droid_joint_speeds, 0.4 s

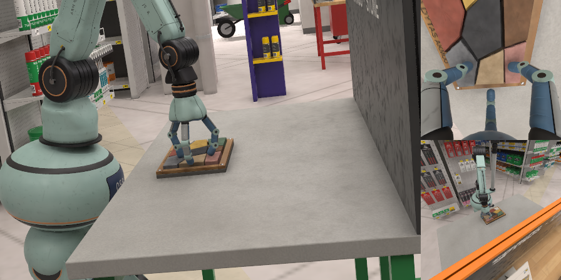R joints 22 11 135 8 25 5, 291 -124 41, 1 0 -100, 82 -57 0, 69, tips 0 -44 146, 37 21 146, -35 20 146. Torso joints 255. Base. Camera 574 -1773 485, -14 96 -24, 99 11 -13

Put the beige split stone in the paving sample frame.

[-0.01, -0.10, 0.01, -0.04, 0.07, 0.05, 0.49, 0.000, 0.006, 0.000, 0.000, 0.000, 0.000, 0.000, 0.000, 0.000, 0.000, 0.000, 0.000, 0.000]
